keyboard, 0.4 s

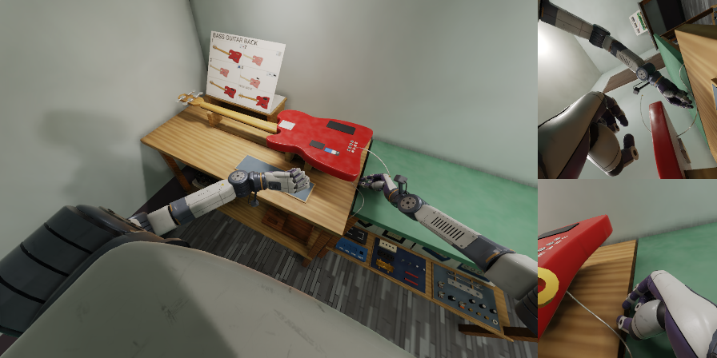R 401 619 453, -62 61 49, 62 0 78, 3, tips 15 33 124, 16 60 125, 7 43 74, -10 41 64, -22 39 58. L 121 490 391, 77 8 64, -63 26 73, 5, tips 17 -32 106, 18 -61 108, 7 -44 74, -10 -40 66, -22 -39 59. Base. Head 26 53. Camera 1440, 0 80 60, 100 0 0

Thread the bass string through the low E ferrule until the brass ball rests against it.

R> a11 r10 w8 i4 j4 z7 thumb 0 -5 0 index -1 5 0 ring 0 -1 1 little 0 0 2
